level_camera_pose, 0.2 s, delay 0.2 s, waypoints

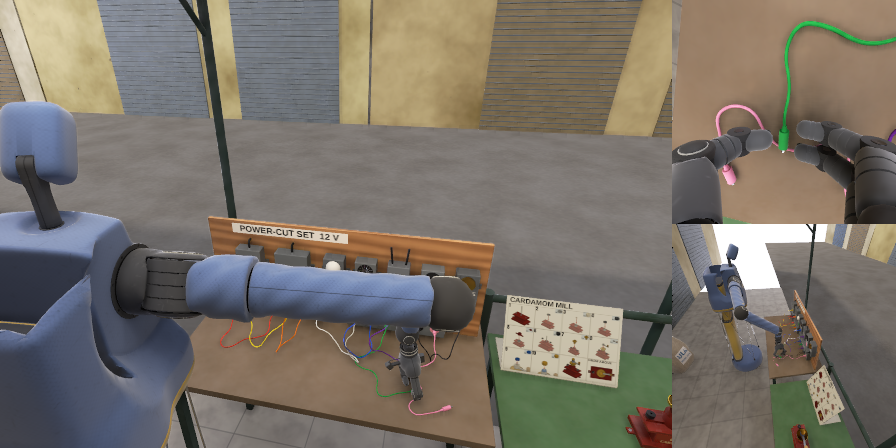R 256 1175 1016, 14 99 2, -14 0 99, 26, tips 0 -25 159, 15 24 160, -15 23 160. Base. Camera 1197, -1 46 89, 100 1 0
R564794504514599502486500599026t500500500i500500500m500500500 B500500500

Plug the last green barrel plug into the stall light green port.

R564795504514599502485500599023t500500499i500499500
